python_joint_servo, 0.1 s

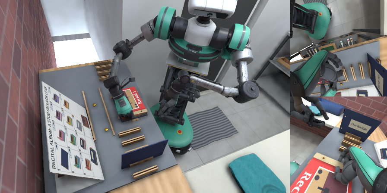R joints 29 46 -24 92 82 -71 -19, 489 -216 45, -24 26 -94, 76 65 -1, 9, tips 17 29 107, 18 62 108, 6 45 65, -10 42 58, -21 41 53. L joints 70 22 -75 107 51 -84 -127, 489 -59 135, 77 -42 -47, 44 -18 88, 12, tips 15 -34 124, 23 -60 125, 6 -60 125, -10 -41 66, -21 -39 60. Torso joints 282. Base. Camera 1059 -37 868, -66 -14 -74, -32 94 11
right.servo_j([0.511, 0.808, -0.412, 1.609, 1.436, -1.235, -0.332])
right.gripper.move(0.009)
right.move_thumb(0.017, 0.029, 0.107)
right.move_index(0.018, 0.062, 0.108)
right.move_middle(0.006, 0.045, 0.065)
right.move_ring(-0.010, 0.042, 0.058)
right.move_little(-0.021, 0.041, 0.053)
left.servo_j([1.230, 0.386, -1.313, 1.870, 0.897, -1.466, -2.225])
left.gripper.move(0.012)
left.move_thumb(0.015, -0.034, 0.124)
left.move_index(0.023, -0.060, 0.125)
left.move_middle(0.006, -0.060, 0.125)
left.move_ring(-0.010, -0.041, 0.066)
left.move_little(-0.021, -0.039, 0.060)
torso.move(0.282)
base.move(0.000, 0.000, 0.000)

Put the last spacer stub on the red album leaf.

right.servo_j([0.510, 0.809, -0.411, 1.609, 1.435, -1.234, -0.332])
right.gripper.move(0.006)
right.move_thumb(0.018, 0.031, 0.105)
right.move_index(0.018, 0.060, 0.107)
left.move_thumb(0.015, -0.033, 0.124)
left.move_index(0.023, -0.060, 0.126)
left.move_ring(-0.010, -0.041, 0.065)
